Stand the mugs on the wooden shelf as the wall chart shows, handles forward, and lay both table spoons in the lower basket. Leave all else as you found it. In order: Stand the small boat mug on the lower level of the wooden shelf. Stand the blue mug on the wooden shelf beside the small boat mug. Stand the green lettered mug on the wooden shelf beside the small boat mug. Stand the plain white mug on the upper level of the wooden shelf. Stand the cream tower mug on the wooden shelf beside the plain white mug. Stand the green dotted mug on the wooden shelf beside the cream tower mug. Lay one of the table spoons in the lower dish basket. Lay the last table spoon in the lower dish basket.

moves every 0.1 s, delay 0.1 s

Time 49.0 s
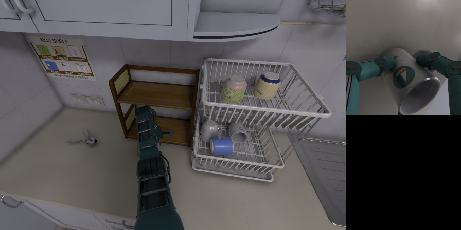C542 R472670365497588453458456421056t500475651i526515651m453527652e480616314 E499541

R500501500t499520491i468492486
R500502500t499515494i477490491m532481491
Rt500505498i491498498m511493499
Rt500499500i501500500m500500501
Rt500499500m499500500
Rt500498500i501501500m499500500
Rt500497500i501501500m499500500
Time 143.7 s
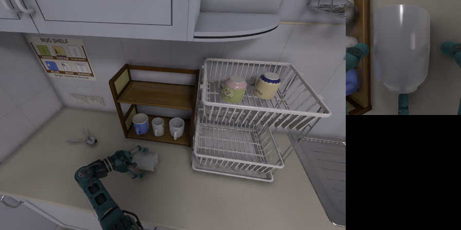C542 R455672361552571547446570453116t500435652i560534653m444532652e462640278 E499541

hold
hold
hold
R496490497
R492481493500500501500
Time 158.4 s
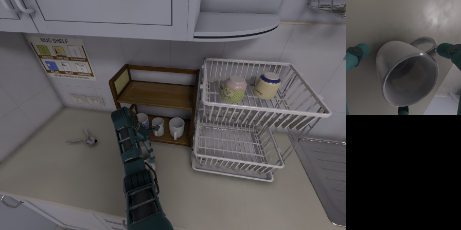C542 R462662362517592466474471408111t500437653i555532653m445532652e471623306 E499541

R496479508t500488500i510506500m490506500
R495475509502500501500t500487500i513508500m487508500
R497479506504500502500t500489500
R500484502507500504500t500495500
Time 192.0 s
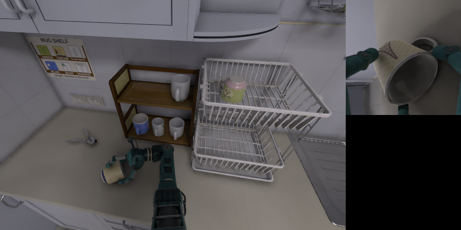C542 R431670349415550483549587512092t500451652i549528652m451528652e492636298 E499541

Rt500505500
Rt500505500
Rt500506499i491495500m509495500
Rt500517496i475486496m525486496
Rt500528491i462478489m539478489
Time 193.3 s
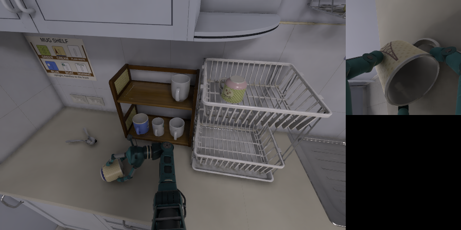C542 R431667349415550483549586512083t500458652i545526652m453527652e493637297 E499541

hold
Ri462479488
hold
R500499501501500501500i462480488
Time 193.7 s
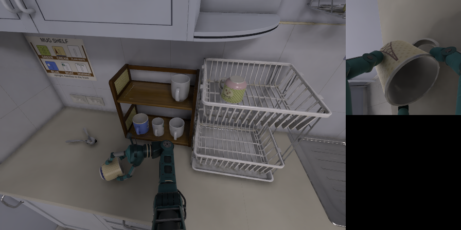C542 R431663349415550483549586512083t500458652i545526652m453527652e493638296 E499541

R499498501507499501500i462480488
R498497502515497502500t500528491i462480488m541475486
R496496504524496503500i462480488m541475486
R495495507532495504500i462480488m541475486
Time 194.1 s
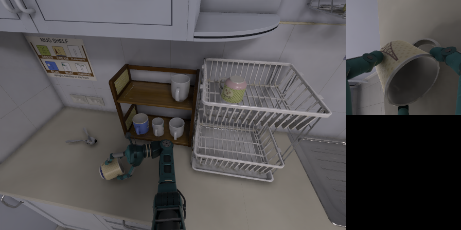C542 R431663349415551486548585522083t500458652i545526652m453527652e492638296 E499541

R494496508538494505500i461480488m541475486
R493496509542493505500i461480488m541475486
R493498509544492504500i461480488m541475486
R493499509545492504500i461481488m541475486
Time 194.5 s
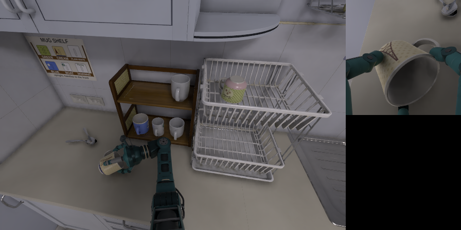C542 R428661354412547508539560570083t500458652i545526652m452527652e491637296 E499541

R494500509545491503500i461481488m541475486
R495500509545489502500i461481488m541475486
R496500509546487500500i461481488m541475486
R497501508546485499500i461481488m541475486
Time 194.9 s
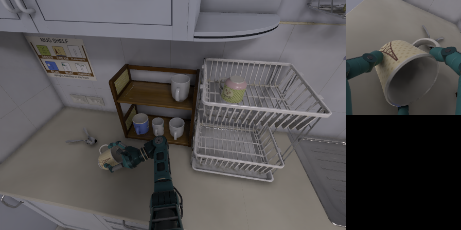C542 R426662358409536521528514595083t500458652i545526652m452527652e490637296 E499541

R499501507545482497500i461481488m541475486
R501500507543479495500i461481488m541475486
R503499505540477494500i461482488m541475486
R505498504538475493500i461482488m541475486
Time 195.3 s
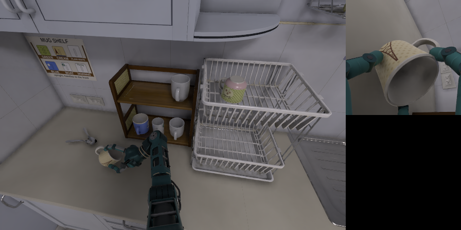C542 R425662360405527518503453588083t500458652i545526652m452527652e488634300 E499541

R507497502536473493500i461482488m541474486
R508496500533472492500i461482488m541474486
R508495499530470492500i461482488m541474486
R508494499528469491500i461482488m541474486
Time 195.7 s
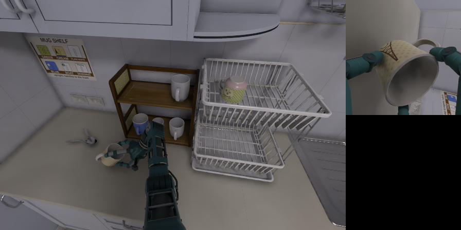C542 R428662361406535494466416543083t500458652i545526652m453527652e486628306 E499541

R509495498526469491500i461482488m541474485
R508496497524469491500i461482488m541474485
R508495497521468491500i461482488m541474485
R508495497519467490500i461482488m541474485
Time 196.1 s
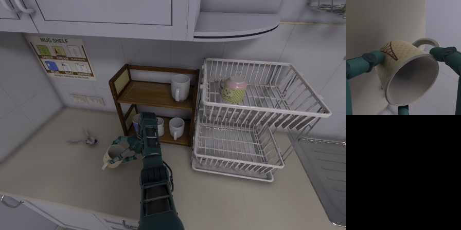C542 R432661359421553470447416491083t500458652i545526652m453527652e482622310 E499541

R508496497516467489500i461483488m541474485
R508497497515467489500i461483488m541474485
R507497497513468488500i461483488m541474485
R507498496511469487500i461483488m541474485
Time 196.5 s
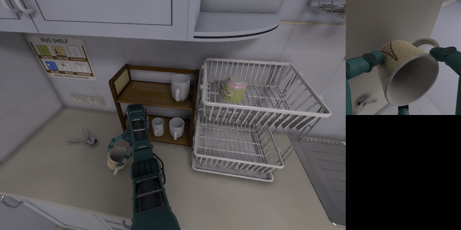C542 R436660358449572453449431448083t500458652i545526652m453527652e476617313 E499541

R506498497510470486500i462483488m541474485
R505500497509472486500i462483488m541474485
R504501497507476487500i462483488m541474485
R504501497505480488500i462483488m541474485
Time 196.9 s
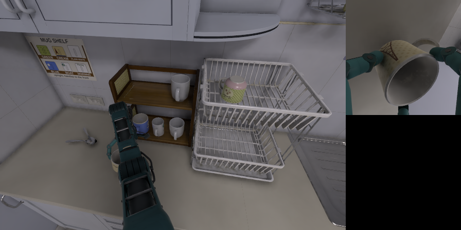C542 R440660357485586450465449422083t500458652i545526652m453527652e468614312 E499541

R503501498504484490500i462483488m541474485
R502503498503486491500i462483489m541474485
R502508499502490494500i462484489m541474485
R501513498501494496500i462484489m541474485
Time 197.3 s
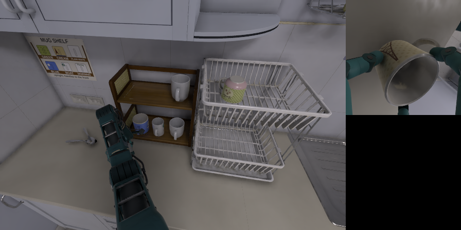C542 R441662356509588454477457413083t500458652i545526652m453527652e462614309 E499541

R501515499501497498500i462484489m541474485
R500513499i462484489m541474485
R501507500i462484489m541474485
R500502500i462484489m541474485
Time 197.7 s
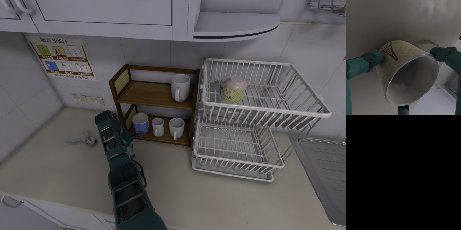C542 R442667356513589456479459411083t500458652i545526652m453527652e462616307 E499541

Ri462484489m539474486
Rt499527491i462484489m540474486
Rt500521494i471487494m531480492
Rt500507498i490496499m511493499
Rt500499500i500500501m500500501
Rt500499500i501501500m499500500
Rt500499500i501501500m499501500
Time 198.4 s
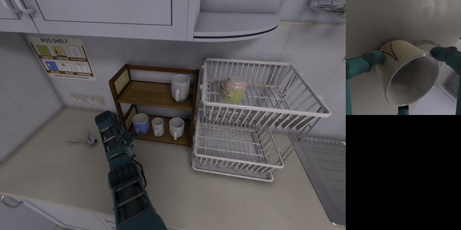C542 R442667356513589455479458411086t500456652i546527652m451528652e461616308 E499541

Rt500498500i501501500m499501500
Rt500493500i504502500m496502500
R500500500t500483501i510506500m491505500
Rt500482501i511506500m490506500
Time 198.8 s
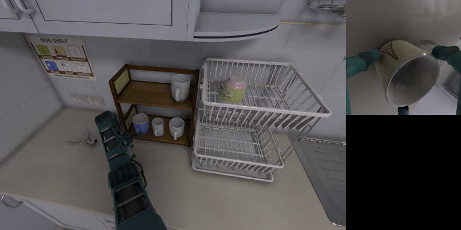C542 R442668356513589456479459411091t500453652i549528652m449529652e462616308 E499541

Ri506503500m494504500
Ri501500500m499501500
Ri498499500m502499500
Rm503498500
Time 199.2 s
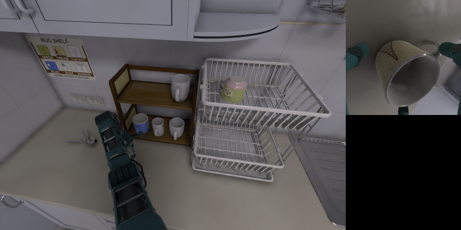C542 R442668356513589456479459411117t500435653i558533653m441534653e462616308 E499541

hold
hold
R499491505
R497481509
R497477511502500500500
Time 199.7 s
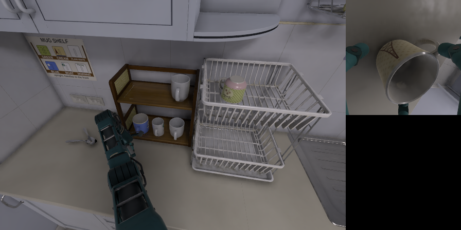C542 R441665357513589456479459411114t500435653i556532653m443533653e461615308 E499541

R498480509503500501500
R499485505504500503500
R501489502506500504500
R503494498510500506500
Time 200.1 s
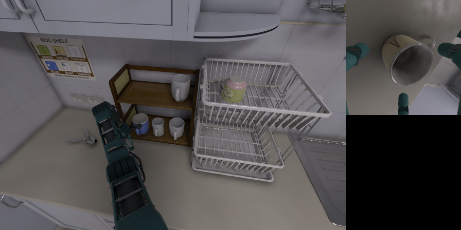C542 R441658360511591460480462409114t500435653i556532653m443533653e461611310 E499541

R505494495513499508500
R507494492516498511500
R509494490518498512500
R510496487521497513500
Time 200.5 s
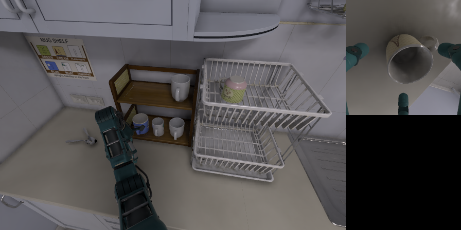C542 R442656359499598479486479403114t500435653i556532653m443533653e466624303 E499541

R511498485524495514500
R512500482526493515500
R512502481527493514500
R510503482526493512500
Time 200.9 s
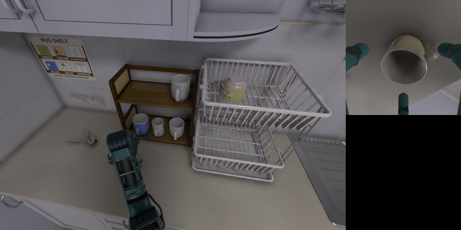C542 R446655353480597513494512401114t500435653i556532653m443533653e476642286 E499541

R507505485524493511500
R504506489519494509500
R502506492515496507500
R500505495512497505500
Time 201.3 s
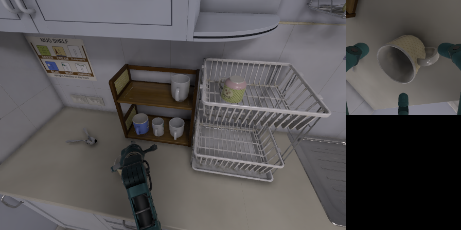C542 R448657349465585539499541409114t500435653i556532653m443533653e488653262 E499541

R499505497509497503500
hold
R500501500502500501500
hold
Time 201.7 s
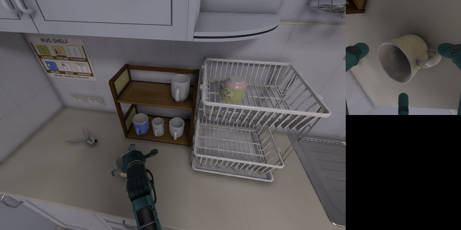C542 R448658348461579546500550414114t500435653i556532653m443533653e492655253 E499541

R500501500500500500500
R500500500
hold
R500501501
R496508505
R492516509
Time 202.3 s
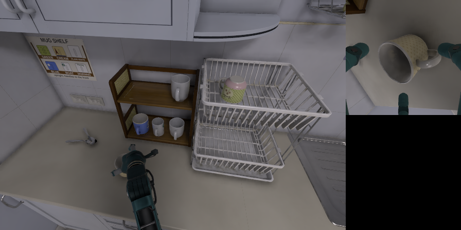C542 R448658348460579547499551414114t500435653i556532653m443533653e492655252 E499541

R489521512
R489521512
R491517511
R493513508
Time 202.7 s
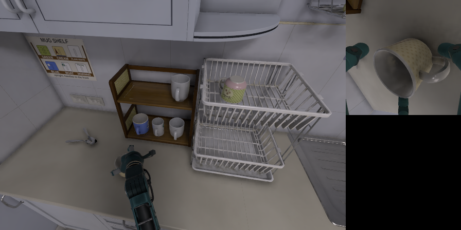C542 R444666352460579547499550414114t500435653i556532653m443533653e491655254 E499541

R496508504
R499503501
hold
hold
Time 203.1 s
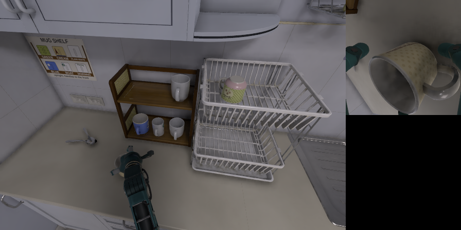C542 R442669354460579547499551414114t500435653i556532653m443533653e491654255 E499541

hold
Rt500501500i498499500m502499500
Rt500504500i496498500m504498500
Ri496498500m504498500
Rt500503500i496498500m504498500
Rt500502500i496498500m504498500
Rt500502500i496498500m504498500
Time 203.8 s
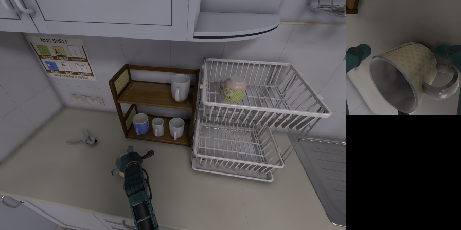C542 R443669354460579547499551414105t500439653i552530653m447530653e491654255 E499541

Rt500503500i496498500m504498500
Rt500503500i496498500m504498500
Rt500503500i496498500m499500500
Rt500503500i496498500m499500500
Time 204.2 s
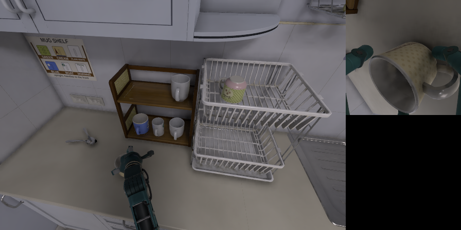C542 R443669354460579547499551414098t500441653i548528653m450529652e491654255 E499541

Rt500503500i496498500
Rt500504500i499500500
Rt500499500
Rt500511499i485491498m516491499
Rt500524497i469482492m532482494
Rt500533493i460477485m542476487
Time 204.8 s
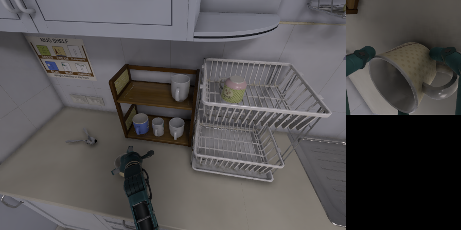C542 R443669354461579547499551414093t500445653i545526653m450529652e491654255 E499541

R500499500
R500495500t500529493m543475486
R500489500i464480486m542476487
R499483500i465481486
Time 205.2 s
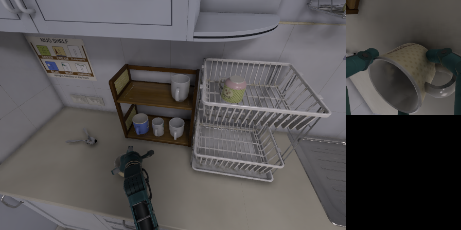C542 R443669354461579546500550414084t500451652i540523652m451528653e490654255 E499541

R500481500
R500486500t500525494i466482486
Ri466482486
Ri466483486
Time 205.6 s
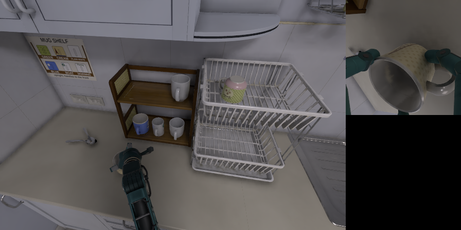C542 R443663354461579547499551414083t500452651i538522652m450529653e490654257 E499541

Ri466483486
R501498500t500525495i465483487
R503490503500503500500i465484487
R506479508500506499500i465484486
R509465515499510499500i465485486
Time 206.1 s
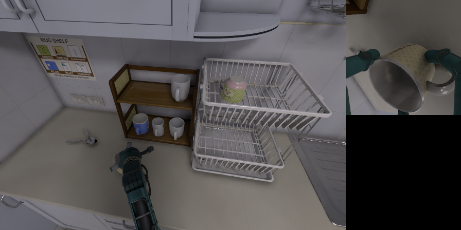C542 R443661354461579547498550414083t500452651i538522652m450529653e489654258 E499541

R512456520499513498500i465485486
R515448524498516498500i465485486
R517444526498518498500i464486486
R518441528498519499500i464486486
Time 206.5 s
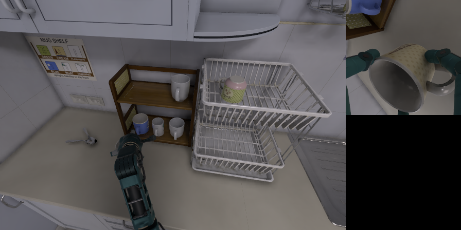C542 R448645362472581552485549414083t500452651i538522652m450529653e483650271 E499541

R519441528498520499500i464486487
R520441528498520499500i464486487
R519442527498520500500i464487487
R519446527498520500500i464487487
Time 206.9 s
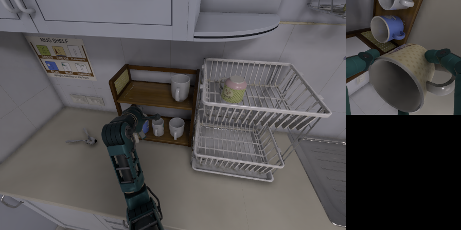C542 R456621374488583555463547420083t500452651i538522652m450529653e473636293 E499541

R518450527498518500500t499524495i464487487
R518459527499516500500i465487487m542475486
R517467528499515500500i465488487
R517477530499514500500t499524495i465488487
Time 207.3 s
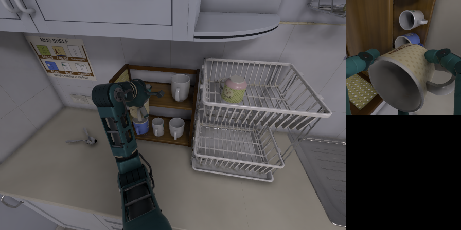C542 R463603383500584554445545430083t500452651i538522652m450529653e467617310 E499541

R517483532500512500500t499524495i465488487
R517491535500511499500t499524495i465489487
R518496536499511499500t499524495i465489487
R516500533499510499500t499523495i465489487
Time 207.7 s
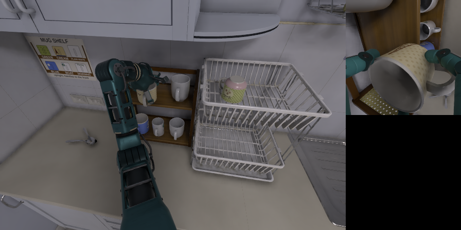C542 R471594396510585551433544441083t500452651i538522652m450529653e468603318 E499541

R514502528499508500500t499523495i465489487
R511505521499505500500t499523496i465490488
R508506516500504500500t499523496i465490488
R505509510t499523496i465490488
